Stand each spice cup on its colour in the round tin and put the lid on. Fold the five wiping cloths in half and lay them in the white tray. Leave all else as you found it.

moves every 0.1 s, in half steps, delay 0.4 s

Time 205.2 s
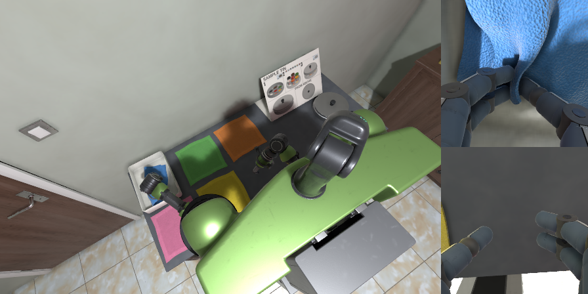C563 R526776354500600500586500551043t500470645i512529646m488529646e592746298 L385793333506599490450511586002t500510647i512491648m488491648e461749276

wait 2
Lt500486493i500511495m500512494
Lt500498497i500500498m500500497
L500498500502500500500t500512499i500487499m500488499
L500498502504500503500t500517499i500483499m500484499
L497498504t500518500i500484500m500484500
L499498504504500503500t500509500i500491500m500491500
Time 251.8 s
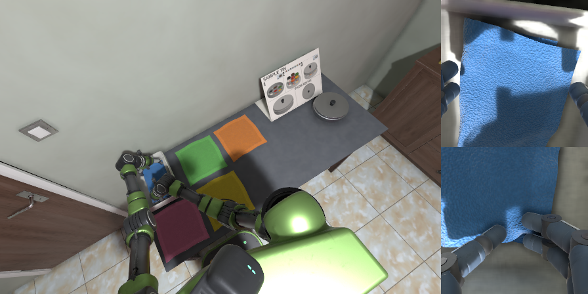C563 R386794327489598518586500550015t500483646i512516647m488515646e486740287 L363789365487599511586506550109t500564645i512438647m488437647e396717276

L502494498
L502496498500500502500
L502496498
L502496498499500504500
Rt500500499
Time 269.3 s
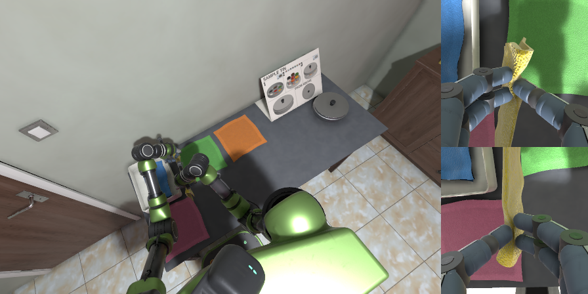C563 R429749327483598509588511546000t500490645i512508647m488507645e506747285 L409749364500599517589492546000t500507644i512490645m488492646e415729270

R427494527 L429494527503500505500
R438496520506500501500 L440494523503500505500
R453496517 L453496517
R470498509 L470496511
R487498504502500502500 L485498506502498502500
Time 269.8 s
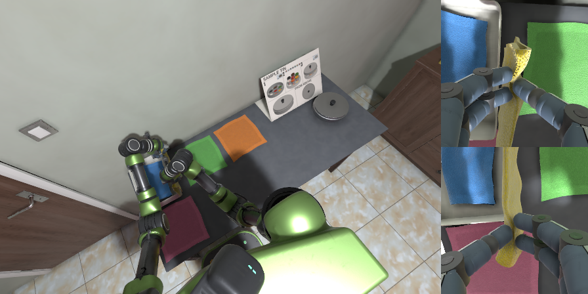C563 R410748335483598512588509546000t500490645i512508647m488507645e492741293 L391748371497598519589494546000t500507644i512490645m488492646e406721276

hold
R502500498
L504498499
hold
hold
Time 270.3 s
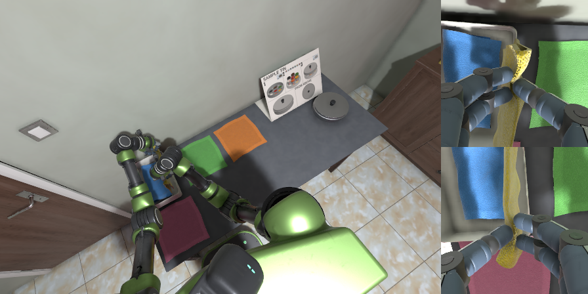C563 R402747338483598514588509546000t500490645i512508647m488507645e488738295 L382747375495598520589495546000t500507644i512490645m488492646e403717278

hold
hold
hold
hold
hold
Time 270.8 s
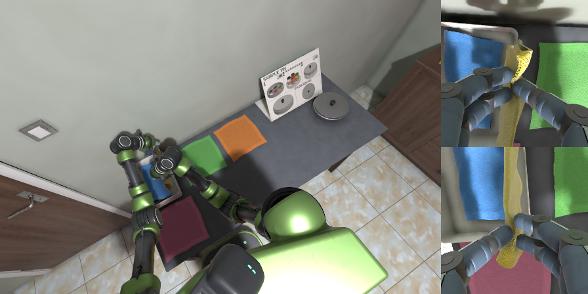C563 R402747338483597514588509546000t500490645i512508647m488507645e488739295 L382747375495598521589495546000t500507644i512490645m488492646e403717278

hold
hold
hold
hold
hold
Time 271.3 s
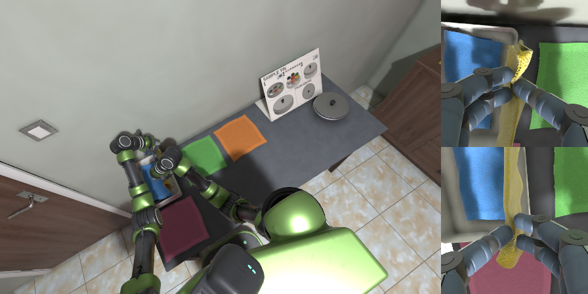C563 R402747338483597515588509546000t500490645i512508647m488507645e488739295 L382747375495598521589495546000t500507644i512490645m488492646e403717278

hold
hold
R495508495500500498500 L496506497
R487518494499500496500 L488516496498500500500
R479532495497500495500 L481530495496500501500
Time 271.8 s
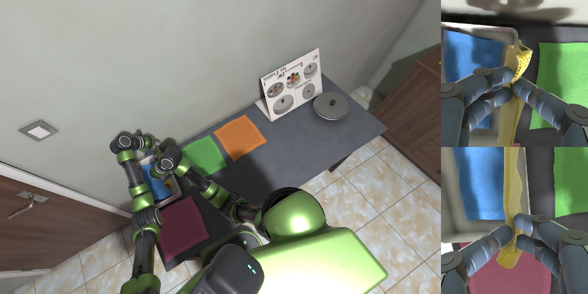C563 R402747338483597515588509546000t500490645i512508647m488507645e488739295 L382747375495598521589495546000t500507644i512490645m488492646e403717278

R477542494495500493500 L476540496495500503500
R480552497493498493500 L480550497495500503500
R486558498493498493500 L486556500495500503500
R490560498495500495500 L492558499495500503500
R492558497497500495500 L492556497
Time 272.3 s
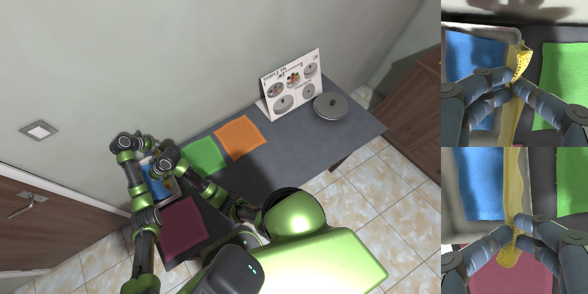C563 R400750337484598514589508546000t500490645i512508647m488507645e487738295 L381750374495598519589496546000t500507644i512490645m488492646e402717278

R489554492 L491552494497500504500
R486550488 L485548490500500502500
R478542484 L478540484
R473536479 L473534481
R469532477 L469528479
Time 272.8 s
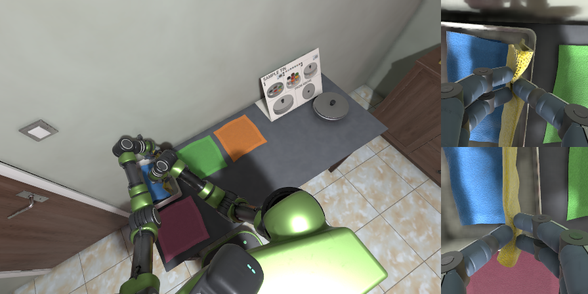C563 R396762337489599509589505546000t500490645i512508647m488507645e485737295 L376763374493598516589499546000t500507644i512490645m488492646e401716278

R467530476 L467528478
R467530476 L467528476
R467532476 L467528478
R469534477 L469530479
R469534477500500498500 L469530479
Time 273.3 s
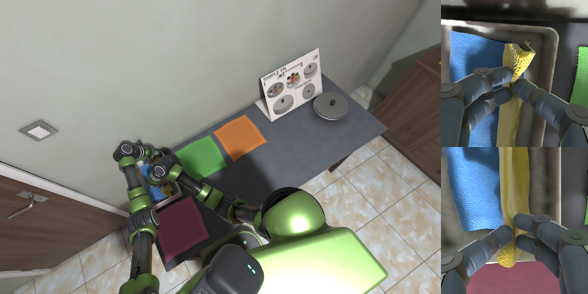C563 R390771334490599509589505546000t500490645i512508647m488507645e483737293 L371771371492599515589500546000t500507644i512490645m488492646e398717276

R469532477503500496500 L469530479
R469532477503500494500 L469530479
R469534477503498494500 L469530479
R471532479503498494500 L473530481
R475532480 L475528482
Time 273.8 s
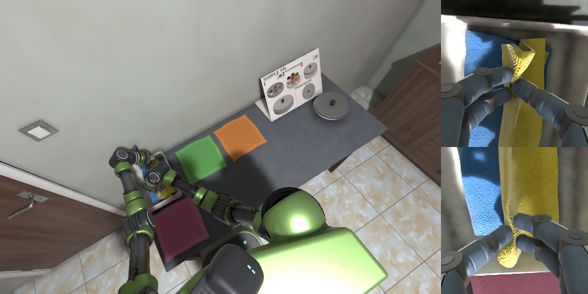C563 R382777330491599509589504546000t500490645i512508647m488507645e479734292 L363778366492599515589500546000t500507644i512490645m488492646e395717274

R477530482 L476526484
R481528483 L480524485
R482526483 L482522485
R486522486 L486520488
R490520488 L489518490
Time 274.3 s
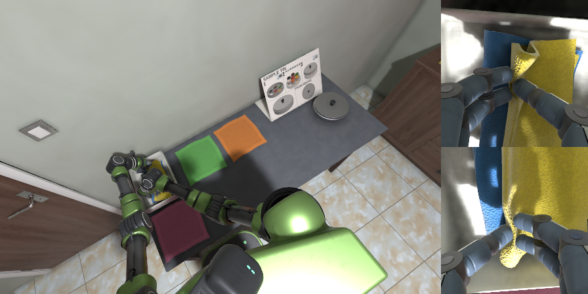C563 R376784326494599511589500546000t500490645i512508647m488507645e474731292 L357784363492598515589500546000t500507644i512490645m488492646e392716274

R495514493 L495510495
hold
hold
R505502497
hold
